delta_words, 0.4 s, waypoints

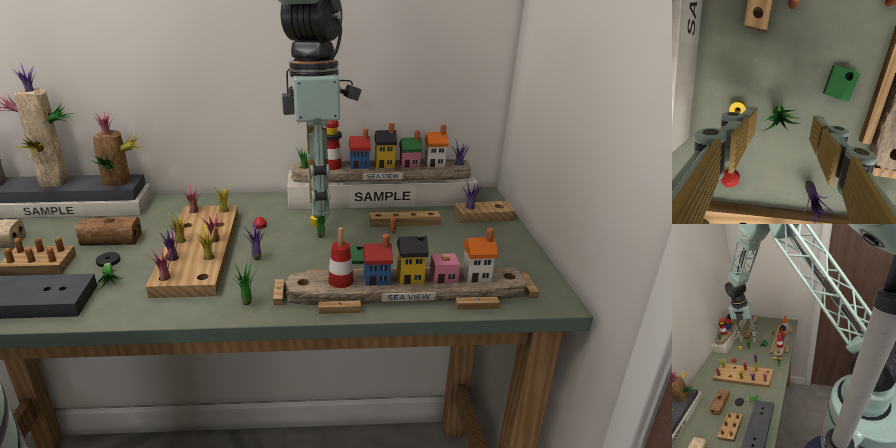R -37 453 984, 2 100 -9, 11 -9 -99, 68. Base. Camera 544, 0 46 89, 100 1 0

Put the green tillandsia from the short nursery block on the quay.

R right 1 down 18 tipaway 0 B500500500
